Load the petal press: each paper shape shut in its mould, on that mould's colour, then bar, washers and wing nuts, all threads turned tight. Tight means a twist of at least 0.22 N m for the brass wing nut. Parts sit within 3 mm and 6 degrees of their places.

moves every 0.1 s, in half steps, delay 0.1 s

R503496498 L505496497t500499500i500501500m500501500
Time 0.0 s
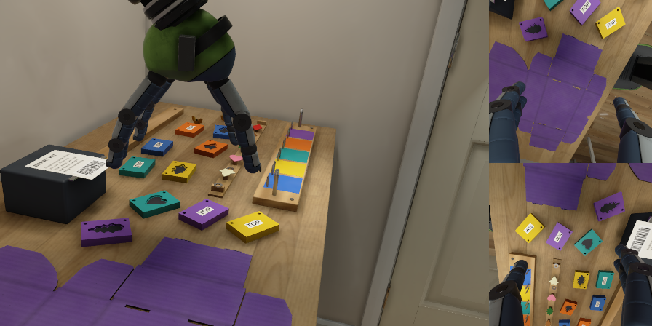C523 R482558410500600500400500496126t500425646i512574647m488574647e546471413 L487547361500600500600500504126t500575645i512426647m488426647e546460332

R492492498500500507500 L500496496503500505500t500491500i500509500m500509500
R470484497499500522500 L489496493506498510500t500488500i500512500m500512500
R454470497499500538500 L483498487511494519500t500489500i500511500m500511500
R447454497498500555500 L479498477515492529500t500489500i500511500m500511500
R461442497497500562500 L488500468518490534500t500489500i500511500m500511500
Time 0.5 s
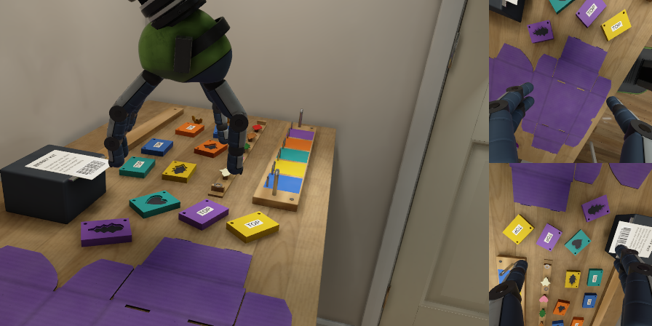C523 R475554410484599499401484496126t500425646i512574647m488574647e552477413 L484547359492600505599508507105t500562646i512440647m488440647e551467328

R512440500498500559500 L507498456517490536500t500489500i500511500m500511500
R564444502498500552500 L525498448516488535500t500489500i500511500m500511500
R611456503500500542500 L545498438514488531500t500489500i500511500m500511500
R640466505499500533500 L558498437512490528500t500489500i500511500m500511500
R655478506500500523500 L568498434507490524500t500499500i500501500m500501500
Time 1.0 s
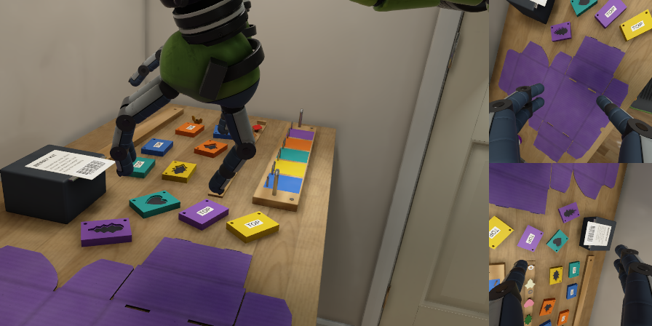C523 R486544410450587498413450496126t500425646i512574647m488574647e585494414 L488547349468594513594529516071t500545646i512456647m488456647e573487317

R660488507499500514500 L572498436504492519500t500489498i500508499m500508499
R660494507 L573500435502490515500t500496500i500505500m500505500
R660498507 L572500436500490512500t500495500i500505500m500505500
R660500507 L571504435496490509500t500491499i500508499m500508499
R660500507500500496500 L569506436495490508500t500499500i500501500m500501500
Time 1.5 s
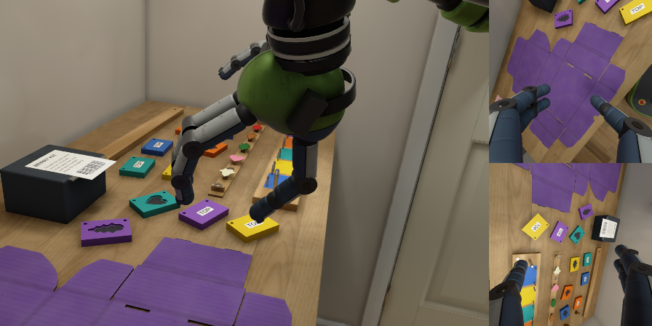C523 R518542412445583497417445496126t500425646i512574647m488574647e620498416 L502547336457590512589539523057t500537645i512463647m488463647e595496309

R660498507500500493500 L565512433493490504500t500501500i500499500m500499500
R658498508501500490500 L560520432493490500500
R658498508502500487500 L549536434491490493500t500503500
R657500509501500486500 L540552439493492488500
R653500507501500483500 L533564450494496482500
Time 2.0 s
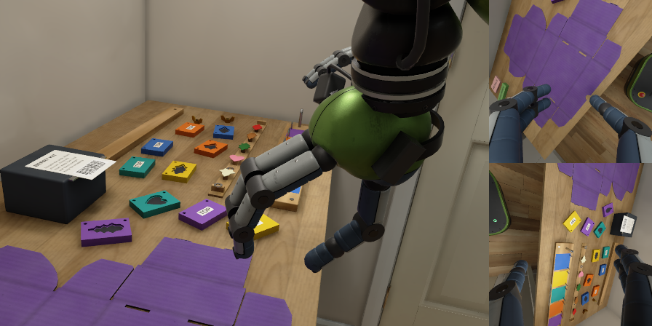C523 R550542414450587498413450496126t500425646i512574647m488574647e649491417 L513552323457590505588540527059t500538645i512463647m488463647e607498306

R646500506501500483500 L529570462497500479500
R621498504501500486500 L521562473498500480500
R591498504500500488500 L516546484498500485500
R553498503 L508526490
R527500502 L505512497
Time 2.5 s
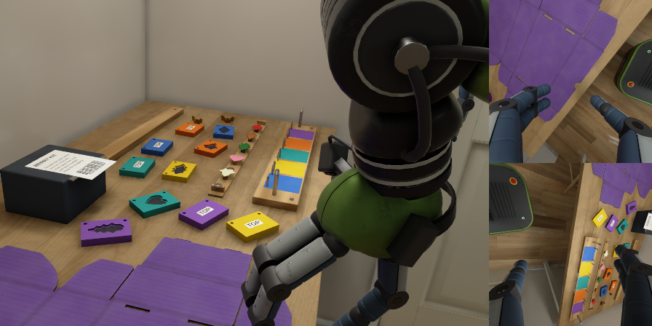C523 R573542415459591498409459496126t500425646i512574647m488574647e667481416 L518564317468595504592529527059t500539645i512463647m488463647e605498306

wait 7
R502498499
hold
hold
hold
B501499499
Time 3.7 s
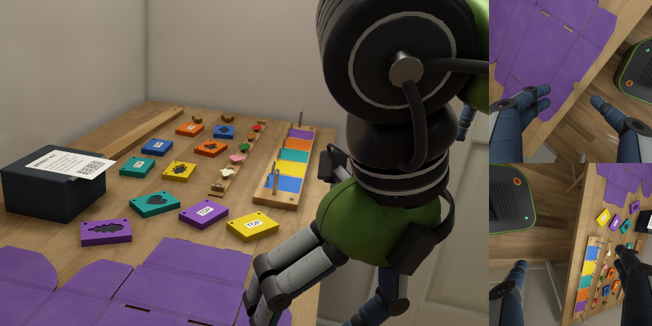C523 R575542415459591498409459496126t500425646i512574647m488574647e667481416 L518564317469595503592529527059t500539645i512463647m488463647e605498306

B504494492
B510486481
B516476468
B521467457
B526458447
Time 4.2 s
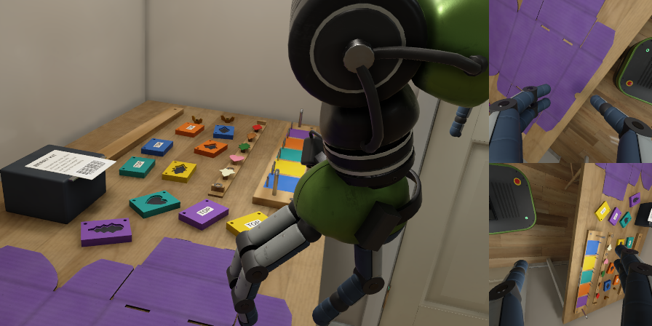C523 R574541424459591501409459502126t500425646i512574647m488574647e666481421 L511564330469595506593529521059t500539645i512463647m488463647e594498317

B530452438
B533447431
B534443427
R504500500 B535441424
B535440423
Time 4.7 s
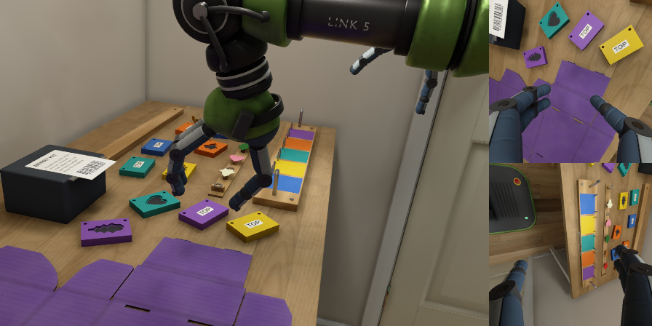C523 R574542465461591511412459523126t500425646i512574647m488574647e663481441 L490564389472595513596529498059t500539645i512463647m488463647e568498357

B535442425
B534444429
B531449434
L502498496 B527455441
B523463451
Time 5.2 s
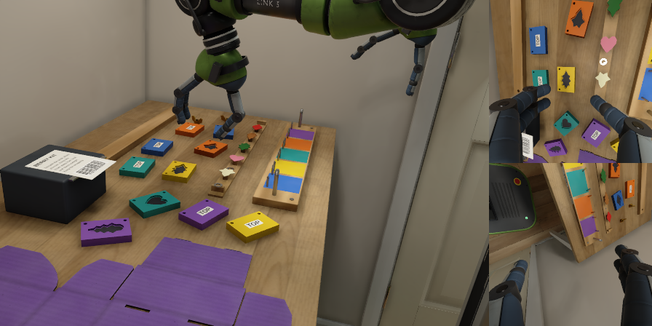C523 R586542507465591520421459546126t500425646i512574647m488574647e666480459 L486564455476595519592529473059t500539645i512463647m488463647e553498402

B519471461
B514480473
B508489485
hold
hold
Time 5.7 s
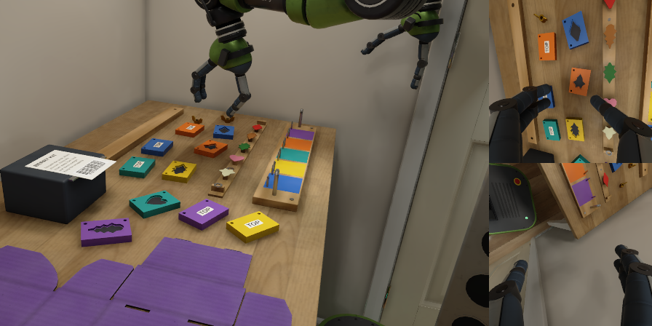C523 R595542523467591524426459554126t500425646i512574647m488574647e668480466 L489564482478595522588529463059t500539645i512463647m488463647e550498418

hold
hold
hold
hold
hold
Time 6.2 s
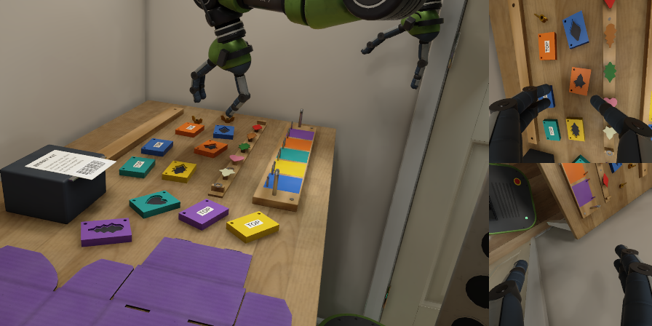C523 R594542522467591524426459554126t500425646i512574647m488574647e668481465 L489564481478595522588529464059t500539645i512463647m488463647e550498418

hold
hold
hold
hold
L499516505495500496500
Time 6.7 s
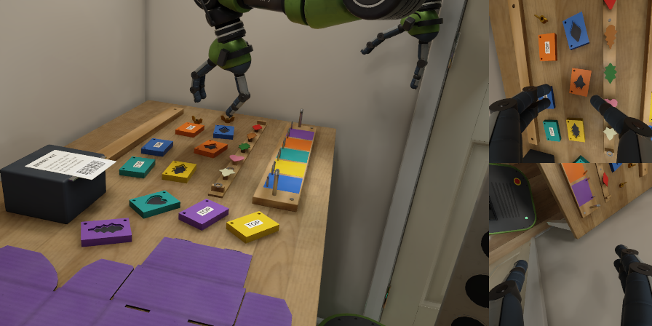C523 R594542522467591524426459554126t500425646i512574647m488574647e668481465 L489564481478595522588529464059t500539645i512463647m488463647e550498418

L496534512488502488500
L491562517478502478500
L490580515470502469500
L493578509467502468500
L498562504473502474500
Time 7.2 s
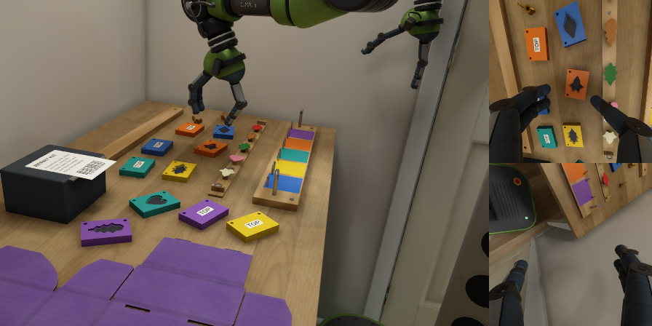C523 R595542522467591524426459554126t500425646i512574647m488574647e668480465 L488575483490599510591513460059t500539645i512463647m488463647e537493431

L502542499483500482500
L505526497
L505516497
hold
L502504499
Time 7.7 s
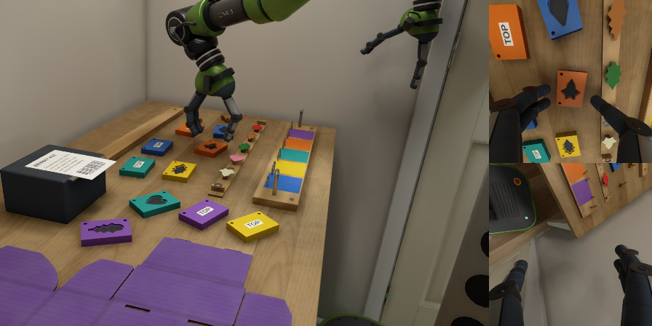C523 R594542522467591524426459554126t500425646i512574647m488574647e668480465 L488582483500600500591500459059t500539645i512462647m488463647e529489438

hold
hold
hold
hold
hold
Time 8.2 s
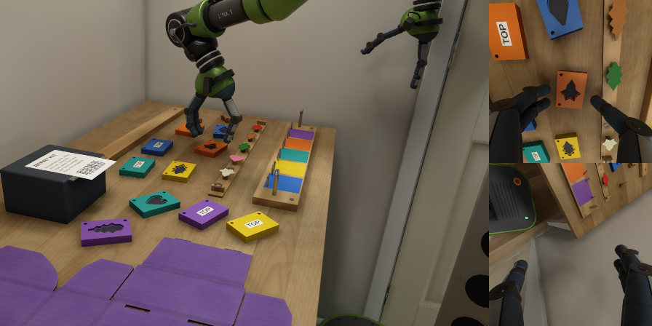C523 R594542522467591524426459554126t500425646i512574647m488574647e668481465 L488583483500600500591500459059t500539645i512462647m488462647e529489438

hold
L501500497
L501500497
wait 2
L501510497
L502522499
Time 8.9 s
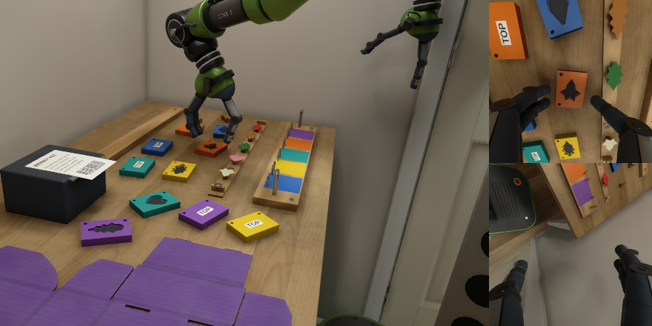C523 R594542522467591524426459554126t500425646i512574647m488574647e668480465 L488583483500600500591500459059t500539645i512462647m488463647e529489438

L502530499
L502530499
L500526500
L502520499
hold
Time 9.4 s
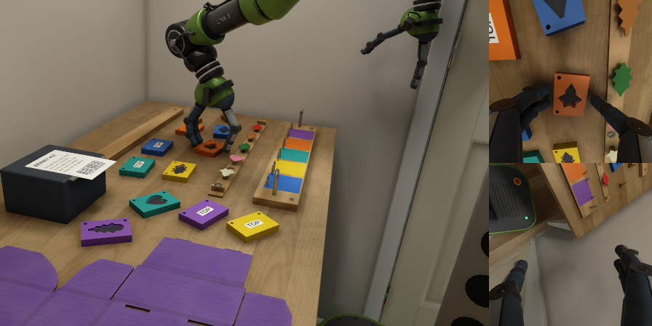C523 R594542522467591524426459554126t500425646i512574647m488574647e668480465 L488589483500600500591500459059t500539645i512462647m488462647e525486441

hold
hold
Lt500496500i500504500m500504500
L502502499t500495500i500505500m500505500
hold
Lt500495500i500505500m500505500
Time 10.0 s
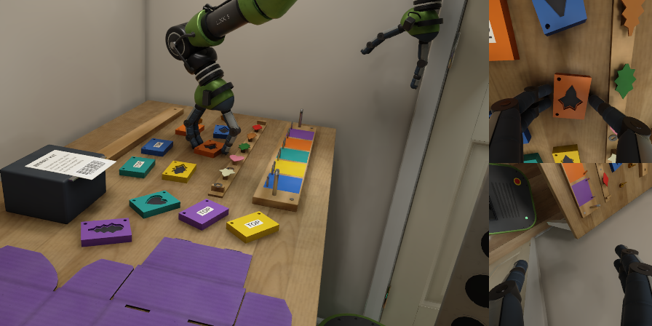C523 R594542522467591524426459554126t500425646i512574647m488574647e668480465 L488590483500600500591500459052t500535645i512466647m488465646e525486442

Lt500495500i500505500m500505500
Li500505500m500505500
Lt500500501i500501500m500505500
Lt500497500i500502500m500502500
Lt500491498i500507499m500506499
Lt500484496i500512498m500511498
Lt500483495i500513497m500513497
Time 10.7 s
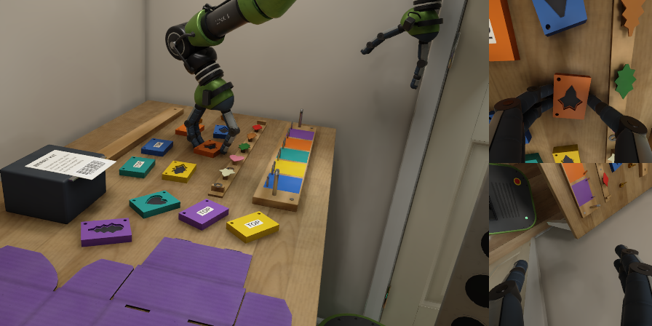C523 R594542522467591524426459554126t500425646i512574647m488574647e668480465 L488590483500600500591500459046t500531645i512468647m488468647e525486442

Lt500483496i500515497m500514497
Lt500484496
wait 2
L502488496
L506472499
L522444510502494503500
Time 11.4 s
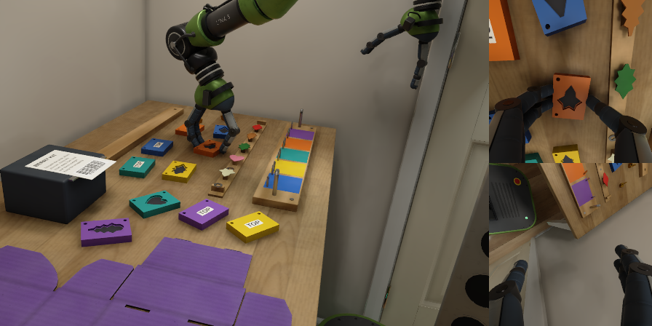C523 R594542522467591524426459554126t500425646i512574647m488574647e668481465 L488589483500600500591500459044t500530645i512469647m488468646e526487440

L545420520503486510500
L580418525506480510500
L618436525507480508500
L647460529503484501500
L664480533499486494500
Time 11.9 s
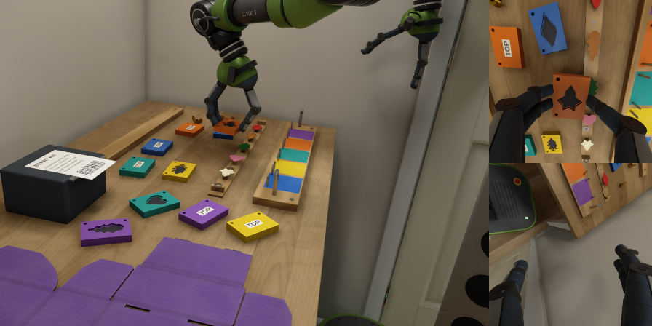C523 R595542522467591524426459554126t500425646i512574647m488574647e668480465 L504575488494600503595506470044t500530645i512469647m488468646e544495428

L662494541497488490500
L654504548497490490500
L631512543498490492500
L597518526
L562520510500494496500
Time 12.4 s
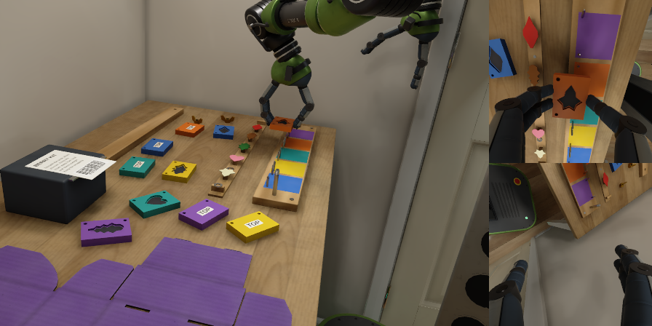C523 R594542522467591524426459554126t500425646i512574647m488574647e668481465 L533576497499600500597501477044t500530645i512469647m488469646e552497425

L532520502
L513516499
hold
L500506500
L500502500
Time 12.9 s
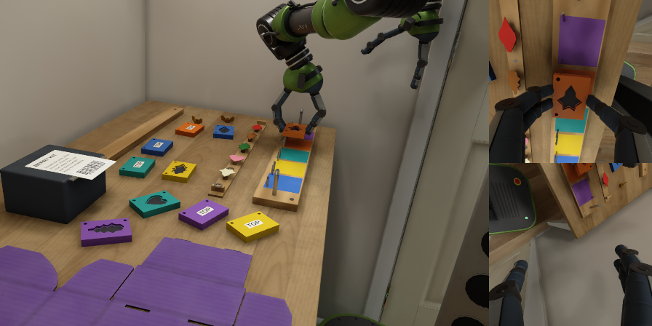C523 R594542522467591524426459554126t500425646i512574647m488574647e668480465 L537579497500600500598500478044t500530645i512469647m488469646e552497425

hold
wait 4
L502504499501500502500
L503508501502500503500
L503510501
L502512499
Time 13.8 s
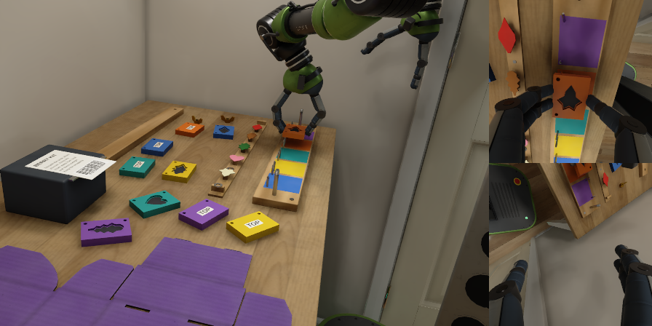C523 R594542522467591524426459554126t500425646i512574647m488574647e668480465 L537580497499600501598501478044t500530645i512469647m488469646e553497425

L499512498
L499514498
L500514500
L502514499
L502514499
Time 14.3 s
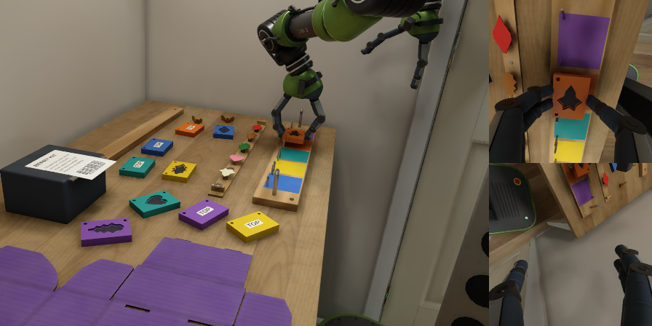C523 R594542522467591524426459554126t500425646i512574647m488574647e668480465 L537583497499600501598501478044t500530645i512469647m488469646e552497426

L502512499
L499512498
L501510497
hold
hold
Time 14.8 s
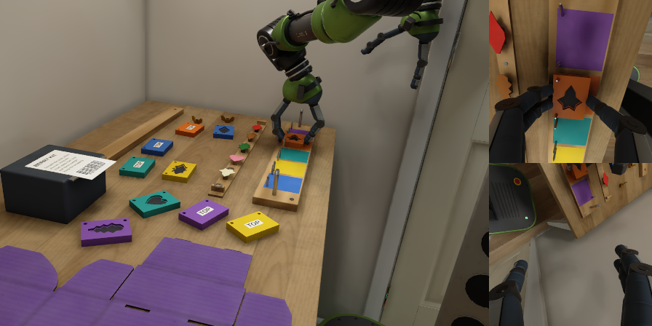C523 R594542522467591524426459554126t500425646i512574647m488574647e668480465 L537586497499600501598502478044t500530645i512469647m488469646e552497427

hold
Lt500492499i500508499m500507499
Lt500501500i500501500m500501500
Lt500502500i500499500m500499500
Lt500503500i500497500m500497500
Lt500503500i500496500m500496500
Lt500506500i500495500m500495500
Lt500507500i500497500m500497500
Lt500507501
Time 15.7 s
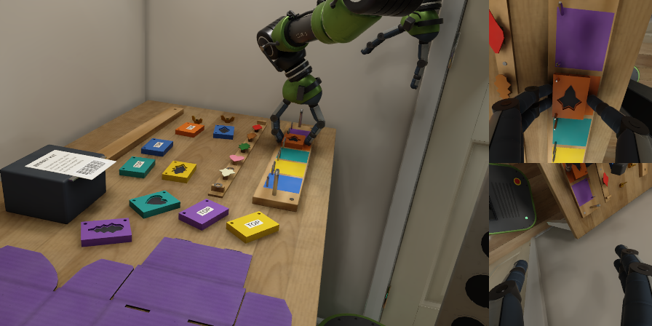C523 R594542522467591524426459554126t500425646i512574647m488574647e668480465 L537586497499600501598501478054t500535645i512464647m488464647e552497427

L500500500t500506501
hold
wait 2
L501494497
L501482497t500501500
L488462484501504502500t500499500
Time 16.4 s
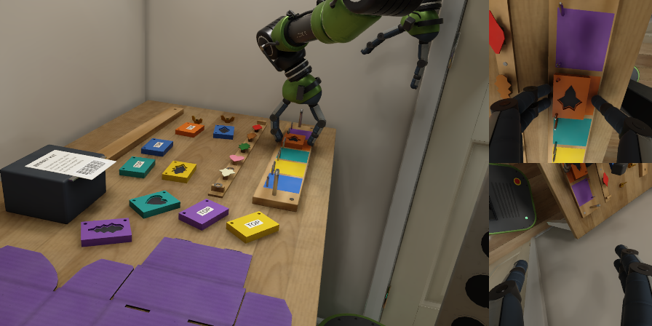C523 R594542522467591524426459554126t500425646i512574647m488574647e668481465 L537585497499600501598501478061t500541646i512463647m488463647e552497427

L468440461505512501500t500498500
L445438431509518504500t500497500
L429454400510518508500
L417476384508518514500
L410490377507518516500
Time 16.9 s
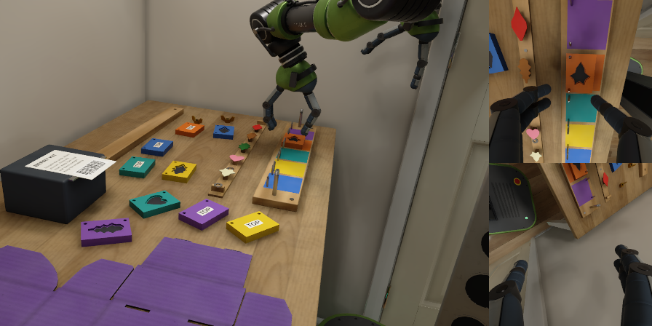C523 R594542522467591524426459554126t500425646i512574647m488574647e668481465 L528576486497600506595505470059t500539646i512463647m488463647e556498414

L406498377507520519500
L402500379506522522500
L402502379503526521500
L402502379498530520500
L402500379493532516500
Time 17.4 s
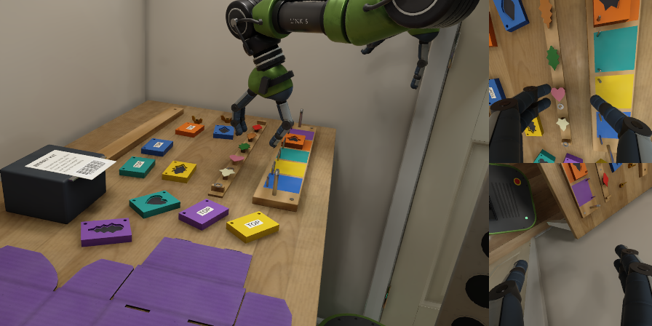C523 R595542522467591524426459554126t500425646i512574647m488574647e668480465 L509575462485598513588519456058t500539646i512463647m488463647e564498406

L401500380488534512500
L397500382485532506500
L394500384484530500500
L390500389484528496500
L386500391482524490500
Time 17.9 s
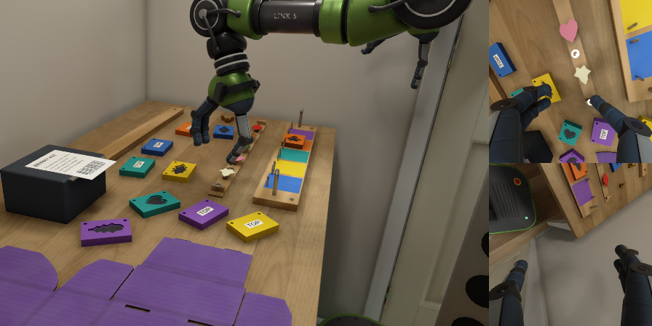C523 R595542522467591524426459554126t500425646i512574647m488574647e668480465 L488575438483598510575519437058t500539646i512463647m488463647e560498410

L393506394482520485500
L405518396483518480500
L431528408488516479500
L462532429491512482500
L488530456495508487500
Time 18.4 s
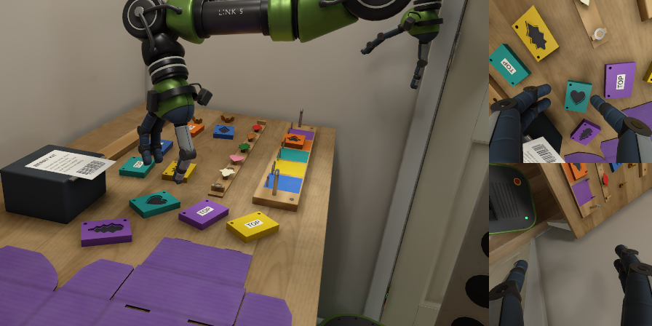C523 R594542522467591524426459554126t500425646i512574647m488574647e668480465 L470578417496600502567504426058t500539646i512463647m488463647e540496414

L501524478
L502516492
L503510498
hold
L500502500
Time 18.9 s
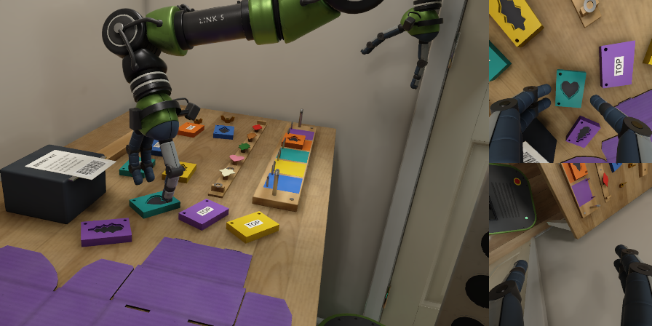C523 R594542522467591524426459554126t500425646i512574647m488574647e668480465 L469583413500600500565500424058t500539646i512463647m488463647e537496414

hold
hold
hold
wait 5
L501510502
L502522503
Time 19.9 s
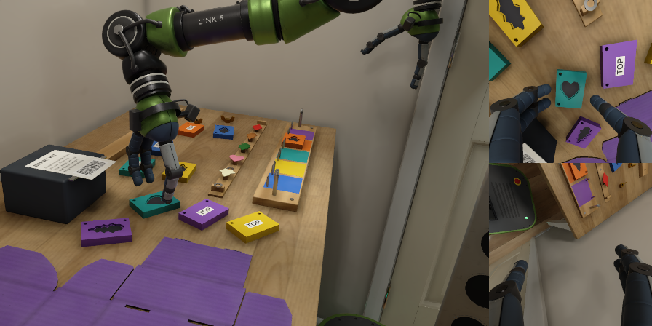C523 R594542522467591524426459554126t500425646i512574647m488574647e668480465 L469583413500600500565500424058t500539646i512463647m488463647e537496414

L502530503
L502530503
L501526502
L503520501
L502512499
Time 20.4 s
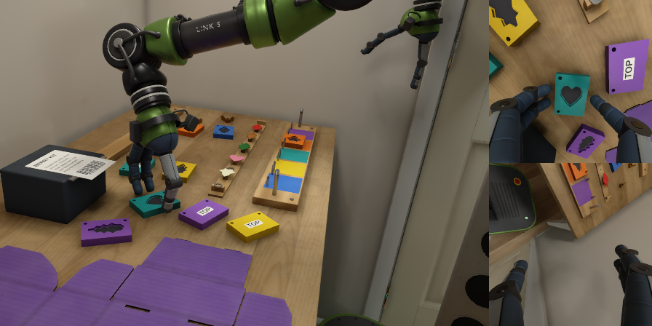C523 R594542522467591524426459554126t500425646i512574647m488574647e668480465 L469589414500600500565500424058t500539646i512463647m488463647e534495414

hold
hold
Lt500496500i500504500m500504500
Lt500495500i500505500m500505500
Lt500495500
Lt500495500i500505500m500505500
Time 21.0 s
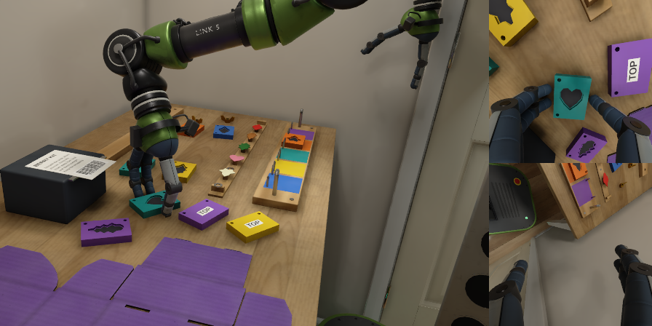C523 R594542522467591524426459554126t500425646i512574647m488574647e668480465 L469590414500600500565500424052t500535646i512466647m488466647e533495414

Lt500495500i500505500m500505500
Lt500494500i500505500m500505500
L501502502t500499500i500501500m500501500
Lt500493498i500505499m500505499
Lt500486496i500510498m500510498
Lt500481495i500513497m500513497
Lt500483495
Li500514497m500514497
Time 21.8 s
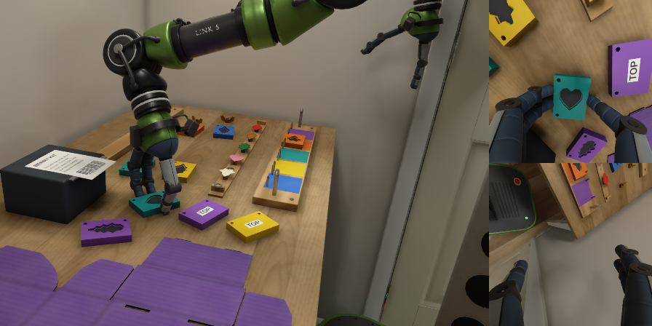C523 R594542522467591524426459554126t500425646i512574647m488574647e668480465 L469590414500600500565500424044t500531645i512469647m488469647e533495415

L502500499
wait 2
L502488499
L505470504501498502500
L519438521502492511500
L543412544504484519500
L577418571510480524500
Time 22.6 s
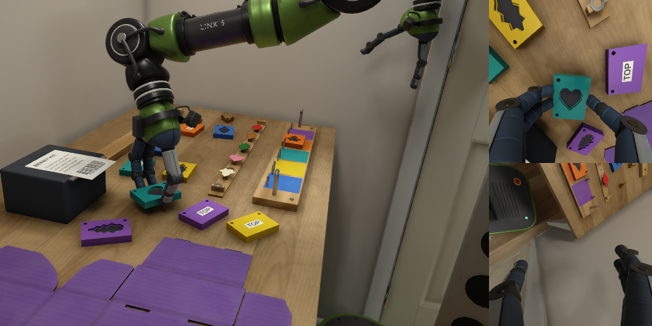C523 R594542522467591524426459554126t500425646i512574647m488574647e668481465 L471582417496600501568504427044t500531645i512469647m488469647e542497414

L602440593515478526500
L621468605519476521500
L627486611520472514500
L626494614519466505500
L622500616519460496500
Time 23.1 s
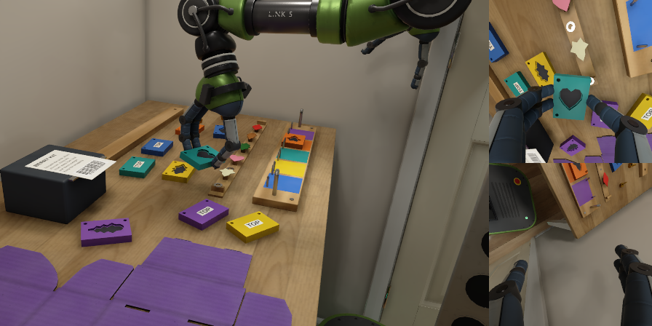C523 R595542522467591524426459554126t500425646i512574647m488574647e668481465 L493574438481598509578521441044t500531645i512469647m488469647e566498407

L619500618514458489500
L617500621511458484500
L616500624504462479500
L614500625496466474500
L608504622491472473500
